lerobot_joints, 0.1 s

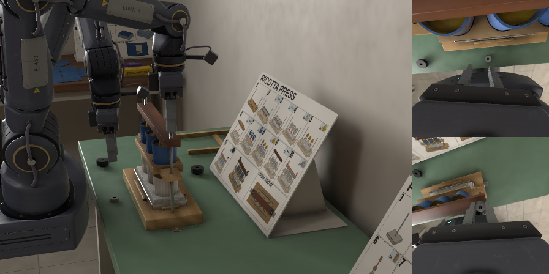R joints 4 2 20 111 -21 74 33, 349 -201 235, 0 0 -100, -17 -98 0, 21. L joints -26 30 34 126 -39 52 78, 246 -15 114, 6 -1 -100, -18 -98 -1, 37. Torso joints 479. Base. Camera 61 -1455 645, 26 91 -32, 96 -28 0
{"right_j1.pos": 3.7, "right_j2.pos": 2.2, "right_j3.pos": 19.8, "right_j4.pos": 111.1, "right_j5.pos": -20.9, "right_j6.pos": 73.8, "right_j7.pos": 33.1, "right_grip.pos": 19, "left_j1.pos": -26.0, "left_j2.pos": 30.3, "left_j3.pos": 33.5, "left_j4.pos": 126.0, "left_j5.pos": -38.7, "left_j6.pos": 51.5, "left_j7.pos": 77.9, "left_grip.pos": 34, "t1.pos": 478.5, "forward.pos": 0.0, "left.pos": 0.0, "turn_left.pos": 0.0}

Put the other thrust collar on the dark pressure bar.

{"right_j1.pos": 3.7, "right_j2.pos": 2.1, "right_j3.pos": 19.8, "right_j4.pos": 111.1, "right_j5.pos": -20.8, "right_j6.pos": 73.9, "right_j7.pos": 33.1, "right_grip.pos": 11, "left_j1.pos": -31.2, "left_j2.pos": 36.3, "left_j3.pos": 30.5, "left_j4.pos": 125.2, "left_j5.pos": -43.7, "left_j6.pos": 47.6, "left_j7.pos": 85.0, "left_grip.pos": 34, "t1.pos": 478.8, "forward.pos": -0.1, "left.pos": 0.0, "turn_left.pos": 0.0}
